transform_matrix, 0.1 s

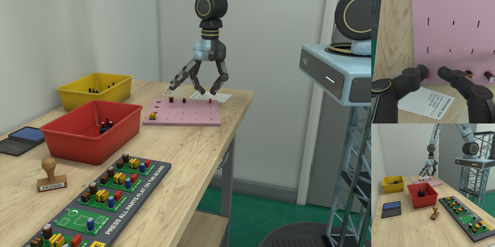R 458 -204 76, 2 1 -100, 100 -3 2, 15, tips 0 -20 176, 30 123 159, 0 18 178, -30 125 157. Camera 507 962 431, 2 -92 -39, -100 -2 0
matrix: 0.026 0.999 0.020 0.458 1.000 -0.026 0.009 -0.204 0.009 0.019 -1.000 0.076; gripper: 0.015; thumb: 0.000 -0.020 0.176; index: 0.030 0.123 0.159; middle: 0.000 0.018 0.178; ring: -0.030 0.125 0.157

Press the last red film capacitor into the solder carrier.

matrix: 0.019 1.000 0.019 0.449 1.000 -0.019 0.007 -0.230 0.007 0.019 -1.000 0.065; thumb: 0.000 -0.019 0.175; index: 0.030 0.125 0.156
